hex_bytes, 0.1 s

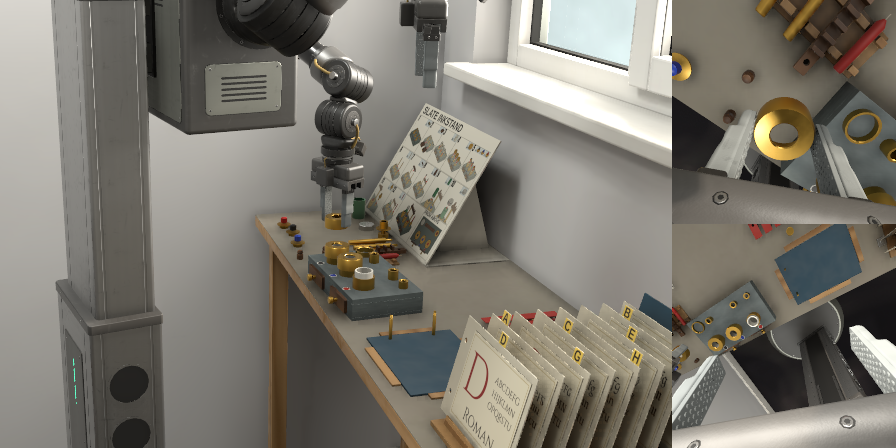R 151 244 1581, 0 100 0, 2 0 -100, 110. L 16 602 1941, 1 100 0, 69 0 -73, 48. Base. Camera 701, 1 30 95, 100 -3 0

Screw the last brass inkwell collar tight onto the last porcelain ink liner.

8008008008008008000007828927D38018026849CB800800800
